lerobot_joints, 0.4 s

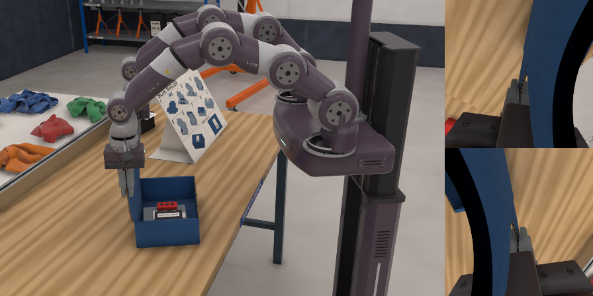R joints -3 43 25 58 0 52 -88, 575 -164 206, 3 1 -100, 100 0 3, 7. L joints -1 52 5 72 0 50 -89, 574 180 206, 1 0 -100, -100 0 -1, 7. Torso joints 794. Base. Camera 440 1312 821, -9 -91 -41, -100 10 -1
{"right_j1.pos": -2.6, "right_j2.pos": 42.8, "right_j3.pos": 24.8, "right_j4.pos": 58.5, "right_j5.pos": 0.4, "right_j6.pos": 52.3, "right_j7.pos": -87.8, "right_grip.pos": 7, "left_j1.pos": -1.0, "left_j2.pos": 51.6, "left_j3.pos": 5.1, "left_j4.pos": 72.3, "left_j5.pos": -0.1, "left_j6.pos": 50.2, "left_j7.pos": -88.9, "left_grip.pos": 7, "t1.pos": 793.6, "forward.pos": 0.0, "left.pos": 0.0, "turn_left.pos": 0.0}

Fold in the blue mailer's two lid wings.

{"right_j1.pos": -3.3, "right_j2.pos": 40.7, "right_j3.pos": 25.8, "right_j4.pos": 61.2, "right_j5.pos": 0.1, "right_j6.pos": 53.6, "right_j7.pos": -66.7, "right_grip.pos": 6, "left_j1.pos": -1.5, "left_j2.pos": 48.1, "left_j3.pos": 6.8, "left_j4.pos": 76.5, "left_j5.pos": -0.2, "left_j6.pos": 48.6, "left_j7.pos": -67.4, "left_grip.pos": 5, "t1.pos": 793.6, "forward.pos": 0.0, "left.pos": 0.0, "turn_left.pos": 0.0}
